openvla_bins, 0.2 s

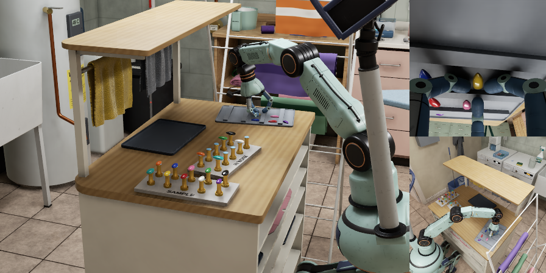R 219 -89 2304, 32 89 32, 53 -45 72, 22, tips 0 -19 132, 16 9 133, -17 10 133. Base. Camera 1600, 0 -93 -36

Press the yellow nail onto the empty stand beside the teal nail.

128 128 128 128 128 128 31 128 132 127 124 126 128 131 126 128 128 128 128
